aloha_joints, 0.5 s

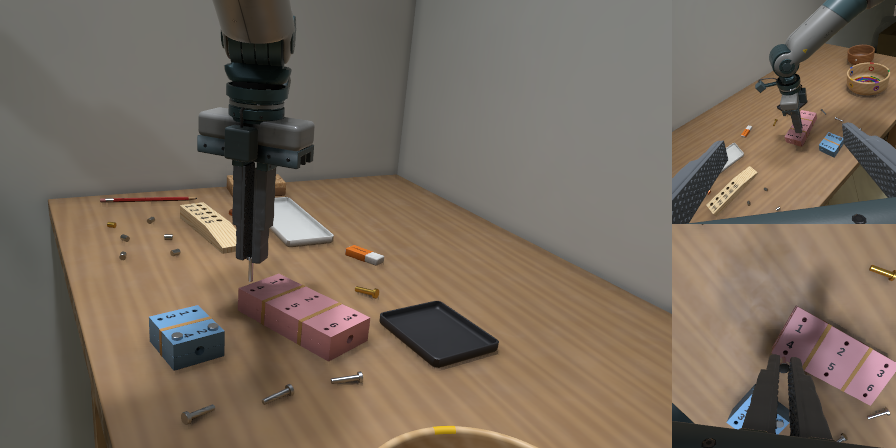R joints -62 134 35 82 -63 62 20, 657 -460 88, 0 0 -100, 0 -100 0, 11. L joints 129 24 -118 105 -22 15 -44, 603 -125 414, 20 -86 -47, -98 -19 -7, 128. Torso joints 657. Camera 11 -798 392, 89 32 -34, 36 -93 7
[2.252, 0.427, -2.053, 1.833, -0.388, 0.262, -0.760, 1.00, -1.076, 2.337, 0.618, 1.435, -1.105, 1.080, 0.351, 0.08, 0.657]

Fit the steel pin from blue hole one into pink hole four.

[2.252, 0.428, -2.052, 1.833, -0.388, 0.263, -0.760, 1.00, -1.095, 2.343, 0.617, 1.421, -1.107, 1.061, 0.345, 0.00, 0.657]
